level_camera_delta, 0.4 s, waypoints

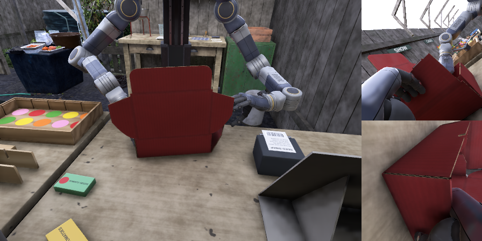R -137 421 580, 3 73 -68, 99 6 11, 3, tips 11 38 122, 16 57 124, 4 57 125, -12 56 121, -27 59 109. L 176 349 648, -71 66 -25, 67 74 7, 60, tips 15 -11 124, 21 -83 126, 4 -87 125, -12 -84 122, -27 -85 109. Base. Camera 445, 1 49 87, 100 -2 0

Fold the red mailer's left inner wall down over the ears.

R499504498497500500497t507531484i503482492m500492497r500499499l500500500 L443494484501500485499t500500500i500500500m500504500r500500500l500501500 B500500500
